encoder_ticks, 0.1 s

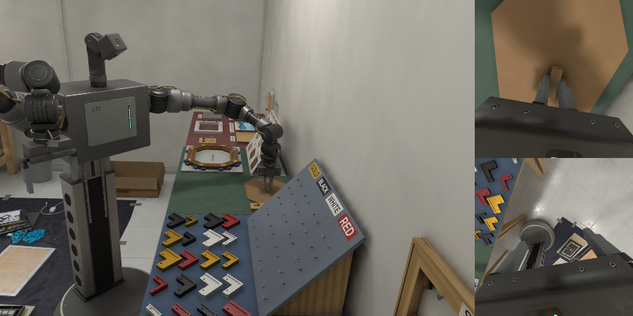R joints 146 46 -132 113 -78 34 147, 450 -374 1172, 0 0 -100, 0 -100 0, 110. L joints 75 67 -97 69 -68 2 48, 454 626 821, -1 0 -100, 69 72 0, 18. Torso joints 757. Base. Camera 1447 -756 1643, -61 70 -37, 74 67 5
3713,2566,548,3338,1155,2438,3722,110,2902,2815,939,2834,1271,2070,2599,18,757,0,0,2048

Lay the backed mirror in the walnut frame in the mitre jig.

3713,2567,548,3339,1155,2438,3722,110,2907,2818,941,2840,1264,2068,2601,0,757,0,0,2048
